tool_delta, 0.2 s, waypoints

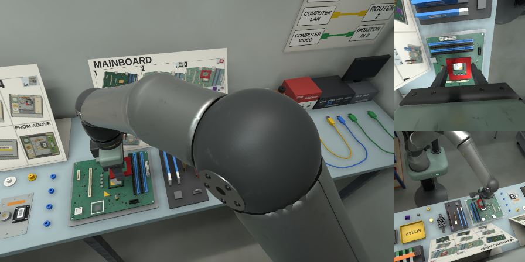R -172 562 323, 1 100 0, 24 0 -97, 56. Base. Camera 668, 5 78 63, 100 -6 0

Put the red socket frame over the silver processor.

R477493534501499500494 B500500500
